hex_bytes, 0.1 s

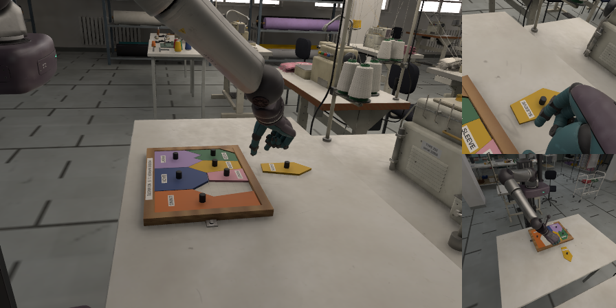R 90 331 791, -25 93 27, 74 0 68, 20, tips 15 23 124, 16 71 126, 6 44 74, -10 40 66, -22 39 59. Base. Camera 427, 2 40 91, 100 -4 0

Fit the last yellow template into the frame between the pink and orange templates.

8169108397B67F18A8CB8800800800800800800800800800800800800800800800800800800
